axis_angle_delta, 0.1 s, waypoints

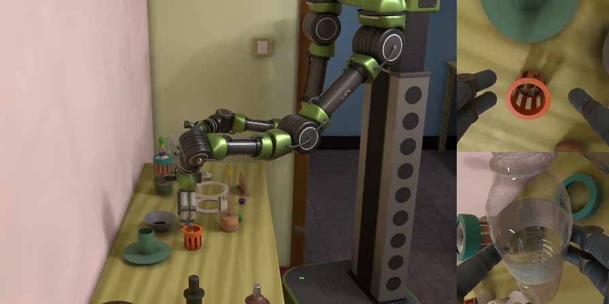R 646 -146 105, 73 29 -62, -36 -61 -71, 47, tips 0 -31 145, 12 33 146, -12 33 146. L 720 346 100, 12 5 -99, 1 -100 -5, 68, tips 0 43 145, 12 -42 146, -12 -42 146. Camera 959 1827 823, -23 -91 -33, -97 24 0

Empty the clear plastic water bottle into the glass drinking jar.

right position: 0.0 -0.1 0.6; rotation: 0.93 0.35 0.14 3.6; gripper: 3.3; thumb: 0.0 0.9 -0.2; index: 0.0 -0.8 -0.1; middle: 0.0 -1.0 -0.2
left position: 0.0 0.0 0.0; rotation: 0.48 0.40 0.78 0.2; gripper: 6.9; thumb: 0.0 0.0 0.0; index: 0.0 -0.1 0.0; middle: 0.0 -0.1 0.0
